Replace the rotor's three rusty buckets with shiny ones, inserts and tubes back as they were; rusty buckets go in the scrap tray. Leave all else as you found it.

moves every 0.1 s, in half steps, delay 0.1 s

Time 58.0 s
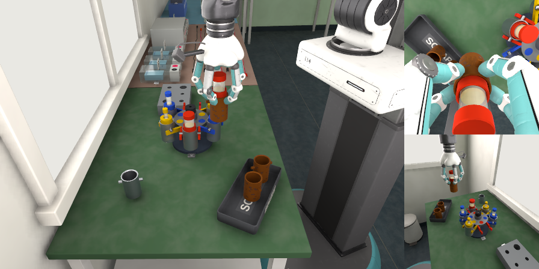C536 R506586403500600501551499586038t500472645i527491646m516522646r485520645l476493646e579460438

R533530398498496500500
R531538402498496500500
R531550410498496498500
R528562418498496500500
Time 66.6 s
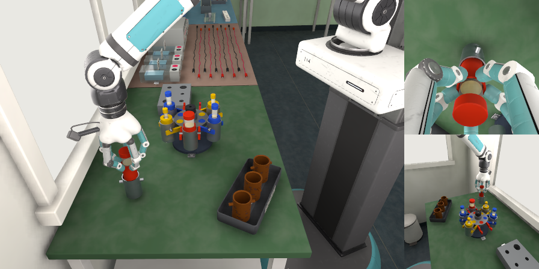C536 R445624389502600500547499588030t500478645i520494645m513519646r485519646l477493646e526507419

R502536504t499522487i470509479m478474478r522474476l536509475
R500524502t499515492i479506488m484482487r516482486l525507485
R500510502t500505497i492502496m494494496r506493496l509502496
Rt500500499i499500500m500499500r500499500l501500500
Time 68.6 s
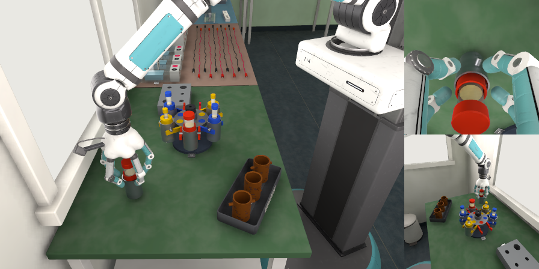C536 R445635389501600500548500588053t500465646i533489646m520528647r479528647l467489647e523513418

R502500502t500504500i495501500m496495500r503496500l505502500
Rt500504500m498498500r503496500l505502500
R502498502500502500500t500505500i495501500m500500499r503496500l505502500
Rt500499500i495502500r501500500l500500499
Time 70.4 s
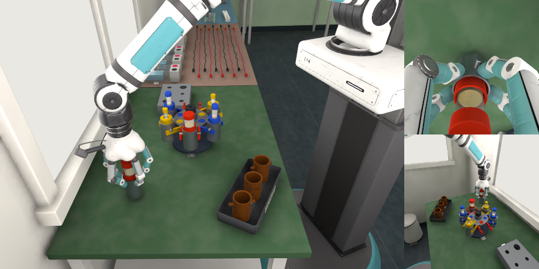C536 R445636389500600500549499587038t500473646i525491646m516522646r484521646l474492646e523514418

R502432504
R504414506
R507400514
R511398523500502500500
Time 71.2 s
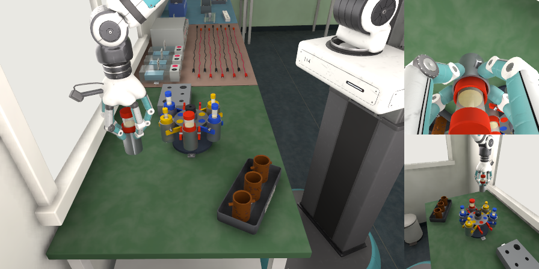C536 R450601399500600500551500586038t500472646i525491646m516522646r484521646l474492646e534491425

R541448586500504500500
R543458590500504500500
R545468592500504500500
R545474592500504500500
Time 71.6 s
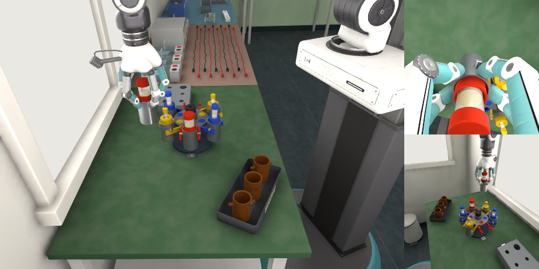C536 R458591417500600500553500585038t500472646i525491646m516522646r484521646l474492646e544478434

R547478594502504498500
R547482594502504498500i463514472m476467472r524467471
R547486594500504500500
R547490596500504500500
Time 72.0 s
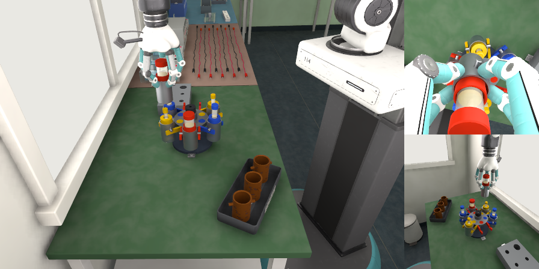C536 R468587437500600500556500583038t500472646i525491646m516522646r484521646l474492646e553470443

R549498596
R547508594502504500500
R545524588
R540542580500502498500
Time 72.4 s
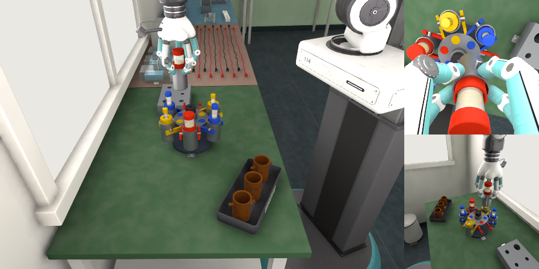C536 R478588457499600500558500581038t500473646i525492646m516522646r484521646l474492646e561466450

R531562562500502498500
R522572543
R513562523502502500500
R507542510
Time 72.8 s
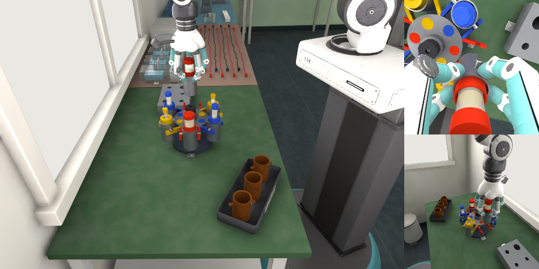C536 R484602469501600499559500581038t500473646i525492646m516522646r484521646l474492646e557468455

R504520502
hold
hold
hold
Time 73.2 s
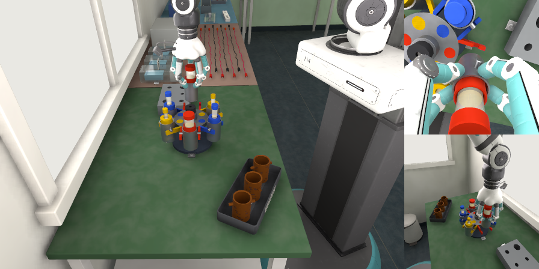C536 R484606470500600500560500580038t500473646i525492646m516522646r484521646l474492646e554470456

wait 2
R502498500
R502500500m477467473l540510471
hold
R502498500
hold
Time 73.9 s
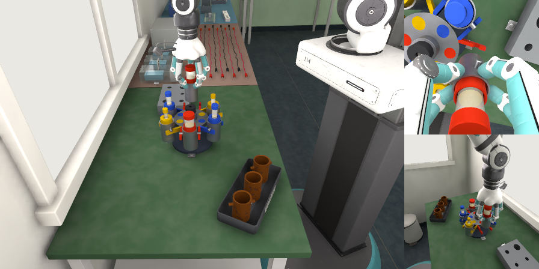C536 R484606470500600500559500580038t500472646i525492646m516522646r484521646l474491646e554471456

hold
R502512500
R504530502500500502500
R502540502
R502542502
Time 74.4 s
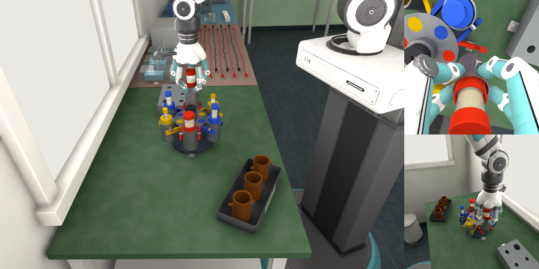C536 R485611470500600500559500580038t500472646i525492646m516522646r484521646l474491646e552472457

R502550500
R504552500
R502542500
R502530502t500523487i470511480m481474482r520474480l532508480
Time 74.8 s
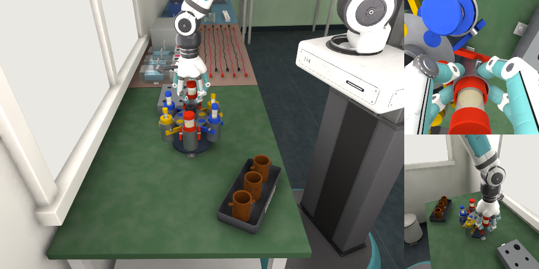C536 R485622470500600500560500580038t500472646i525492646m516522646r484521646l474491646e545477458

R502514500t500508497i489504495m493490496r507490495l512503495
R502502500t500499500i500500501m500500501r500500501l500500501
Ri501500500m500500499r499500500l499500500
Rm500500499r500500499
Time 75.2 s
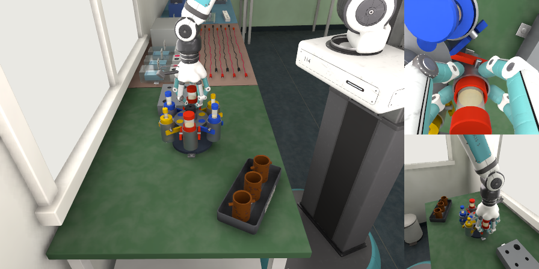C536 R485625470500600500560500580042t500470646i527491647m517523647r483523647l472491647e543479458

Rt500500499i500500499m500500499r500500499l500500499
Rt500498499i502499499m501501499r499502499l498499499
Rt500493500i507498500m505506500r496506500l493497500
Rt500492501i508498500m505507500r495508500l493497500
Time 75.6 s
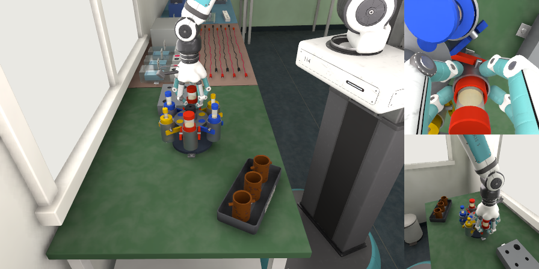C536 R485625470500600500559500580045t500469645i529490646m518524646r482524646l471491646e543479458

Rt500495501i506498500m504505500r496505500l495498500
Rm501502500r499502500
Ri501500500
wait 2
R502482500
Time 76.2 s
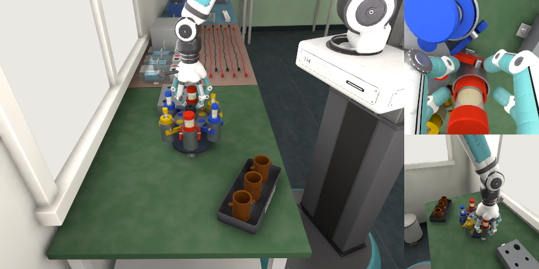C536 R485625470500600500559500580058t500463646i535489646m522530646r478530646l465488646e543479458

R502462500
R502440500
R502424500t500498500i502499500m502502500r498502500l498499500
R504412502t500494500i506498500m504505500r496505500l494498500
